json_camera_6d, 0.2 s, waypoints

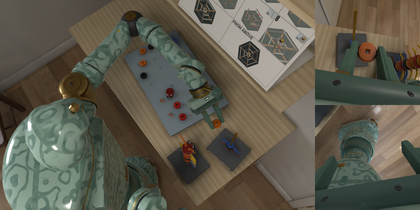R 0 321 841, 11 39 92, 10 91 -40, 110. L 207 61 981, 47 82 33, -84 53 -12, 31. Base. Camera 1187, -11 -38 -92
{"right": {"position": [0.000, 0.321, 0.841], "rotation": [0.989, -0.136, -0.063, 0.101, 0.912, -0.397], "gripper": 0.110}, "left": {"position": [0.207, 0.061, 0.981], "rotation": [0.273, 0.217, -0.937, -0.840, 0.528, -0.123], "gripper": 0.031}, "base": [0.000, 0.000, 0.000]}

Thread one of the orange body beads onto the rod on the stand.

{"right": {"position": [0.000, 0.321, 0.841], "rotation": [0.989, -0.136, -0.063, 0.101, 0.913, -0.396], "gripper": 0.110}, "left": {"position": [0.238, 0.070, 0.931], "rotation": [0.361, 0.161, -0.918, -0.747, 0.639, -0.182], "gripper": 0.021}, "base": [0.000, 0.000, 0.000]}
